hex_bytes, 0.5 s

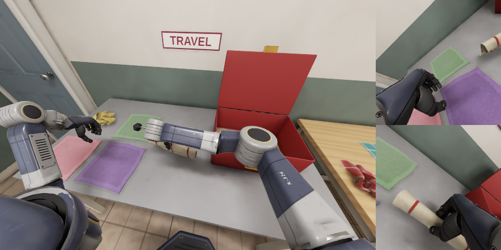R -84 500 404, 1 100 0, 30 0 95, 13, tips 16 21 125, 21 49 125, 3 48 126, -13 48 122, -28 50 109. L -425 424 383, 0 100 0, -19 0 -98, 32, tips 15 -23 124, 20 -70 126, 4 -70 126, -12 -71 121, -27 -72 110. Base. Head 12 43. Camera 1406, 0 68 73, 100 0 0

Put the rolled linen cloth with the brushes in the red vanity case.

7598694AC80B8177A1FFF800800800800800800800800800800800800800800800800800800800800800AB1800800800800800800800800800800800800800800800800800800800800
